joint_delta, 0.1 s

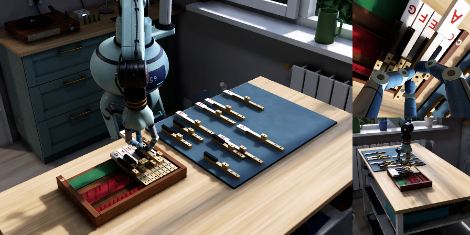R joints 37 52 74 6 55 -130, 466 -351 105, -6 8 -99, 2 100 8, 10, tips 0 -3 144, 16 7 146, -17 8 146. Torso joints 307. Base. Camera 1322 -957 837, -64 56 -52, 66 75 -1

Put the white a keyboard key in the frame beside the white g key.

R528568365494575481490t500501500i492498497m508498497
